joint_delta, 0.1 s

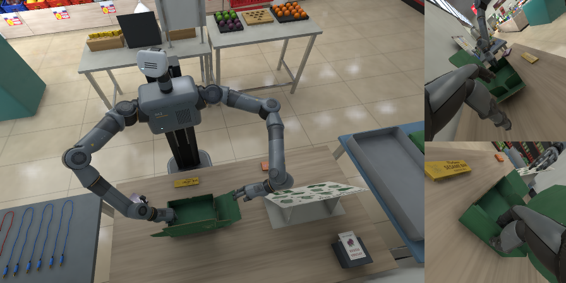R joints 83 65 -125 96 -12 20 66, 523 -157 831, 16 -3 -99, 6 100 -2, 3, tips 17 37 122, 24 57 123, 6 56 124, -14 43 57. L joints 53 74 -56 85 138 -72 -83, 549 253 959, -2 -26 -97, 7 96 -26, 96, tips 17 13 122, 29 -106 123, 6 -107 125, -13 -40 67. Torso joints 675. Base. Camera 846 36 1975, -54 12 -83, 26 96 -4

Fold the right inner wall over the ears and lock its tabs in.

R494513503496494521482497t504530486i499487494m500485492r500500500 L499501500501500501500500t500500500i500500500m500500500r500500500
